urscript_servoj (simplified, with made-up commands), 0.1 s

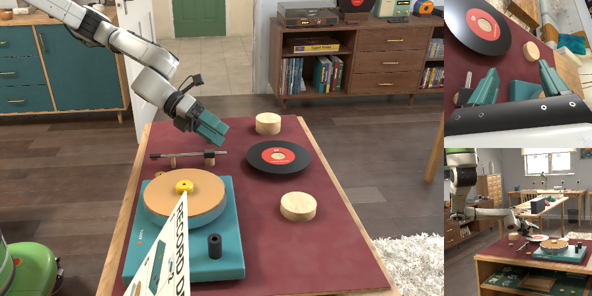R joints -56 54 105 99 -9 -30 72, 895 -123 125, 79 -41 -46, 10 -65 75, 69. Torso joints 557. Base. Camera 869 -948 562, 3 87 -50, 100 -5 -3
servoj([-0.9699, 0.9503, 1.8269, 1.7203, -0.1635, -0.5217, 1.2607])
rq_move(67)
set_torso([0.557])
set_base([0.000, 0.000, 0.0000])

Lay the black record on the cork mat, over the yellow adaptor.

servoj([-1.0716, 0.8532, 1.7819, 1.5978, -0.1619, -0.3003, 1.1489])
